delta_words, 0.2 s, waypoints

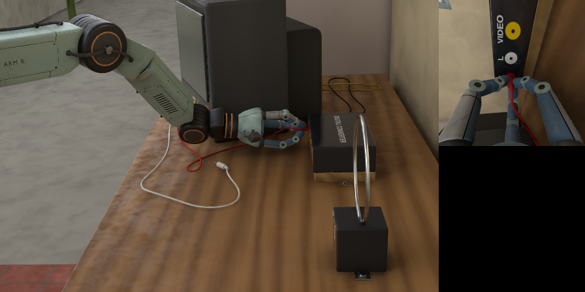R 161 520 1460, 99 12 2, -12 89 44, 5, tips 0 -13 146, 6 6 145, -7 6 144. Base. Camera 569, -2 35 94, 100 6 0

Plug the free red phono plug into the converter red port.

R right 10 near 1 tipaway 7 tipright 1 open 8t500519490i478484483m521485484 B500500500
